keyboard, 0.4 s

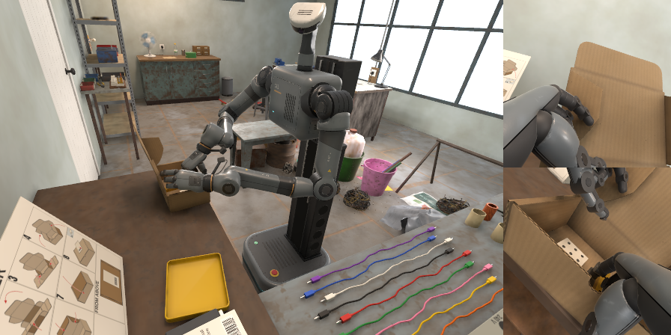R -215 600 909, 0 100 0, -80 0 -60, 71, tips 17 -13 122, 29 106 123, 6 43 75, -13 40 67. L -270 500 779, -78 40 48, 62 50 60, 29, tips 17 -14 124, 26 -75 125, 6 -44 75, -13 -41 66. Base. Camera 614, 2 49 87, 100 -4 0

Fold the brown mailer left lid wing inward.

R> x2 index 0 -1 0 L> d42 r5 w4 i6 e3 l5 z3 index 1 -3 0
